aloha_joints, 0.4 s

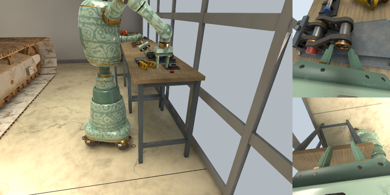R joints 9 115 -46 101 -70 57 63, 286 -565 977, 2 15 -99, -100 10 -1, 53. L joints 32 37 -42 103 94 -66 -62, 460 79 912, 19 -75 -63, -86 17 -47, 42. Torso joints 372. Base. Camera -217 -1544 1281, 34 83 -44, 93 -37 2
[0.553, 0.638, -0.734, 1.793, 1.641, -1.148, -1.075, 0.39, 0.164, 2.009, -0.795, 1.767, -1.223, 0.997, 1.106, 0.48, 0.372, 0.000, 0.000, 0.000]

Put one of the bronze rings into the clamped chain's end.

[0.555, 0.621, -0.746, 1.799, 1.615, -1.144, -1.054, 0.30, 0.096, 1.931, -0.644, 1.672, -1.310, 1.101, 1.116, 0.48, 0.372, 0.000, 0.000, 0.000]
